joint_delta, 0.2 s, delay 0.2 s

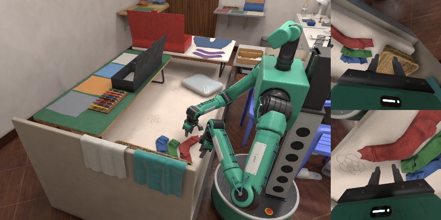R joints 36 10 -63 94 26 -105 88, 509 -5 84, 13 -15 -98, 44 90 -7, 35. L joints 11 52 -37 142 36 -101 72, 374 261 192, 26 5 -97, -23 97 -1, 40. Torso joints 488. Base. Camera 264 1228 1150, 26 -78 -57, -95 -32 0

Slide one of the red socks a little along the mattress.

R426585530612505529525500 L500500500499500500500500 B500500500
